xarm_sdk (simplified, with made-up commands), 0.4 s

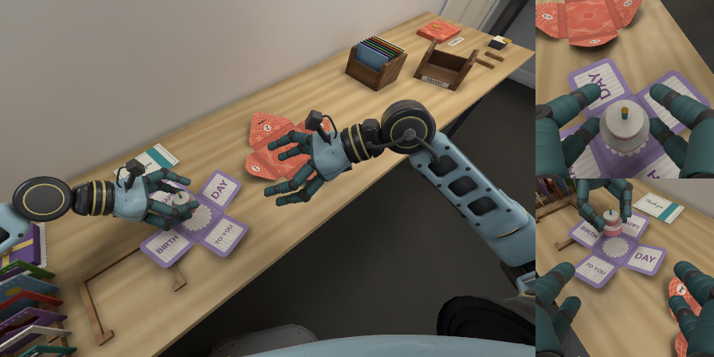R 402 -91 161, 21 79 -57, 97 -26 0, 89, tips 19 -53 131, 19 52 132, -19 52 132, -19 -53 131. L 426 100 88, 19 -80 -58, -97 -23 0, 43, tips 19 30 131, 19 -29 131, -19 -30 131, -19 30 131. Base. Head -11 54. Camera 124 -14 544, 57 -12 -81, -20 -98 0
right.set_servo_cartesian([401.8, -91.2, 161.0, -180.0, -55.2, 74.9])
right.set_gripper_position(674)
right.move_thumb(18.6, -52.5, 131.2)
right.move_index(18.6, 52.3, 131.6)
right.move_middle(-18.6, 52.3, 131.6)
right.move_ring(-18.6, -52.5, 131.1)
left.set_servo_cartesian([426.4, 100.3, 87.8, -179.6, -54.9, -77.2])
left.set_gripper_position(324)
left.move_thumb(18.6, 29.9, 131.4)
left.move_index(18.6, -28.9, 130.5)
left.move_middle(-18.6, -30.1, 130.9)
left.move_ring(-18.6, 30.1, 130.9)
base.move(0.0, 0.0, 0.0)
head.move(-11.5, 54.4)

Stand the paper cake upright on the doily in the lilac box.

right.set_servo_cartesian([401.8, -91.3, 161.0, -180.0, -55.2, 74.9])
right.set_gripper_position(678)
right.move_thumb(18.6, -52.7, 131.2)
right.move_index(18.6, 52.7, 131.6)
right.move_middle(-18.6, 52.7, 131.6)
right.move_ring(-18.6, -52.9, 131.6)
left.set_servo_cartesian([423.6, 100.2, 87.8, -180.5, -54.6, -77.6])
left.set_gripper_position(325)
left.move_thumb(18.6, 29.8, 130.9)
left.move_index(18.6, -29.2, 130.6)
left.move_middle(-18.6, -25.2, 130.0)
left.move_ring(-18.6, 25.2, 130.0)
base.move(0.0, 0.2, 0.0)
